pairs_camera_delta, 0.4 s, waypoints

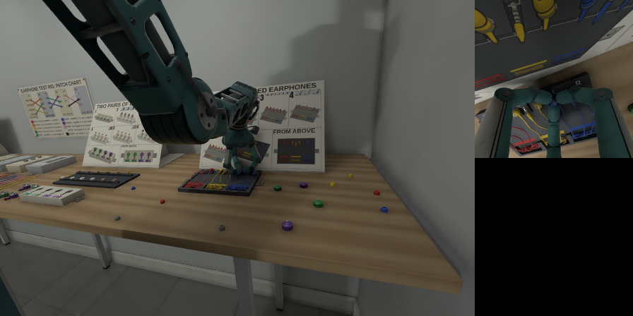R 12 47 673, 9 95 30, 32 25 -91, 10, tips 0 -13 136, 12 7 136, -12 7 136. Base. Camera 255, -10 -95 -30

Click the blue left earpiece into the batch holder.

position x=-4 y=-1 z=-3 rotation rx=+1.2 ry=+11.3 rz=+3.6 grip=-4 thumb thumb_x=+0 thumb_y=+1 thumb_z=-1 index index_x=-3 index_y=-2 index_z=-2 middle middle_x=+3 middle_y=-2 middle_z=-2 | base forward=+0 left=+0 turn_left=+0.0
